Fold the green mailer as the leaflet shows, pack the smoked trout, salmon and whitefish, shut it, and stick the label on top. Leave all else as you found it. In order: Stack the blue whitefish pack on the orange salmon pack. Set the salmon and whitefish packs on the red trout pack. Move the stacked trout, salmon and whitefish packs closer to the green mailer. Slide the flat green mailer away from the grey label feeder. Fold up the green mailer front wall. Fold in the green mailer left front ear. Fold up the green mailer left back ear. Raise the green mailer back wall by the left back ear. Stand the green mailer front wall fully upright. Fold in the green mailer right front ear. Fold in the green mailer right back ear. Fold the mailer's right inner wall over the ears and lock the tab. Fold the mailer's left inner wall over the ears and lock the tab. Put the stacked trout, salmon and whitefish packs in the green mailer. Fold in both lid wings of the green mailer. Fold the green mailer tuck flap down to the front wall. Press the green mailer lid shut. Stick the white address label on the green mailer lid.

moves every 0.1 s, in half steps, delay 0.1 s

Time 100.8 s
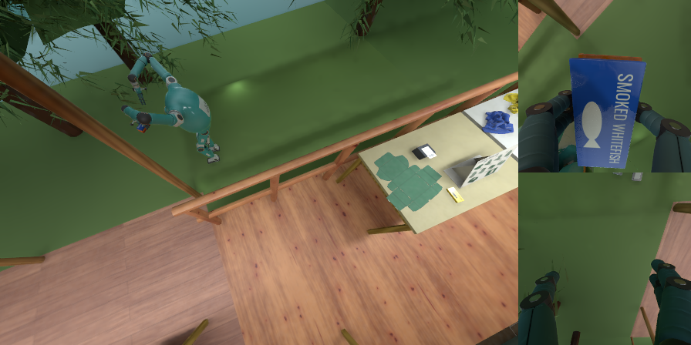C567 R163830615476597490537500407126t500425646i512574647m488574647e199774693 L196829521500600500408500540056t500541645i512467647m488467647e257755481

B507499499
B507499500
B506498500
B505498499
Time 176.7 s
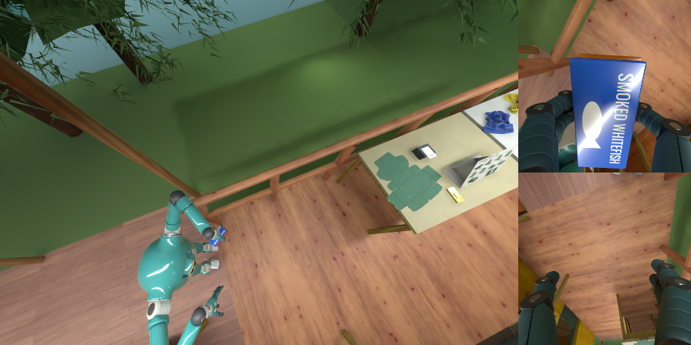C567 R415830168525597504485500599126t500425646i512574647m488574647e363774100 L404829267500600500581500441056t500541645i512467647m488468646e353755320

B501500500
B502500500
B503500500
B505500500
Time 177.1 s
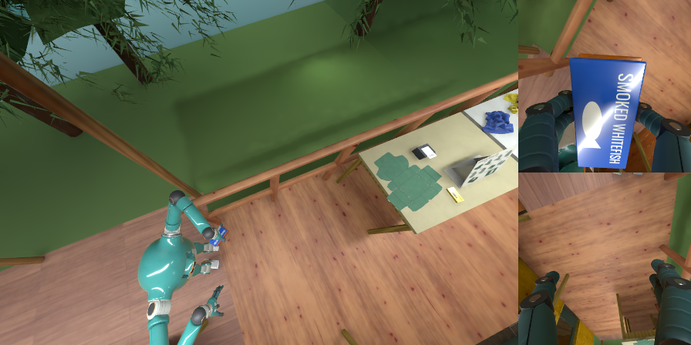C567 R416830168525597504485500599126t500425646i512574647m488574647e363774100 L405829267500600500581500441056t500541645i512467647m488468646e354755320

B506500501
B507500501
B508500502
B509500502
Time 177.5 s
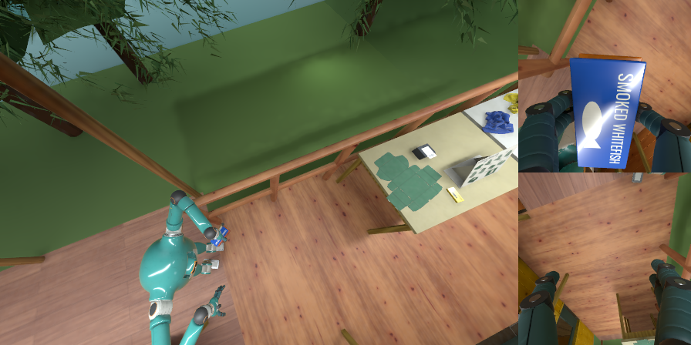C567 R419830169525597504484500599126t500425646i512574647m488574647e367774101 L408829268500600500581500441056t500541645i512467647m488468646e356755320

B509500502
B510500501
B511500501
B511500502
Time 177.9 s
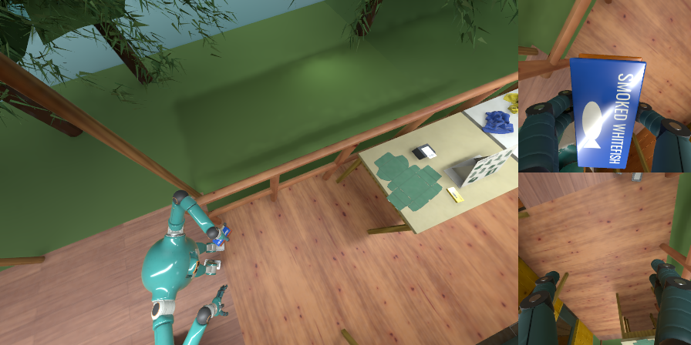C567 R423829169525597504484500599126t500425646i512574647m488574647e372774101 L411829268500600500581500442056t500541645i512467647m488468646e360755320

B510500502
B510500502
B509500501
B509500501
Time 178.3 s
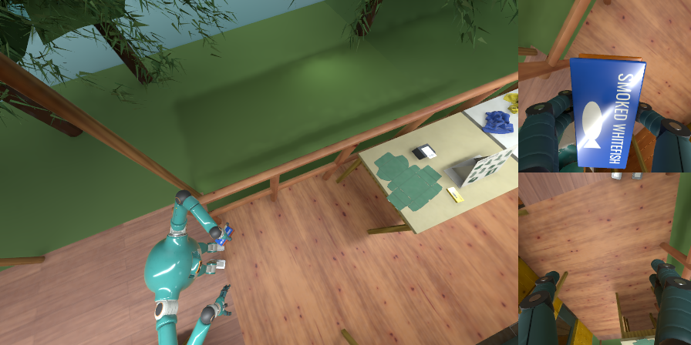C567 R428830170525597504483500599126t500425646i512574647m488574647e377774101 L416829268500600500582500442056t500541645i512467647m488468646e364755320

B508500501
B507500501
B506500501
B505500501
